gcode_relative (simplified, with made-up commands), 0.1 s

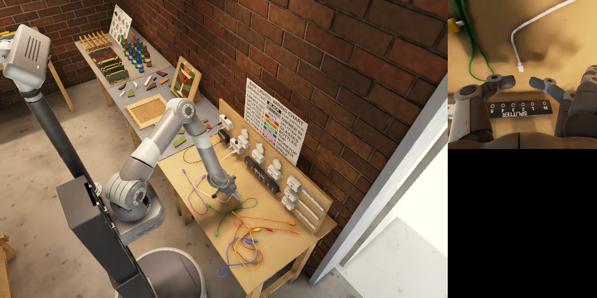R 593 33 893, 45 11 -89, -5 99 9, 25, tips 0 -25 158, 30 123 159, 0 23 161, -30 122 159. Base. Camera 19 -713 2280, 38 56 -74, 83 -56 0

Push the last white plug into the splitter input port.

G91 G1 X0.9 Y-0.2 Z-3.6 A0.0 B0.0 C1.8 S24.3
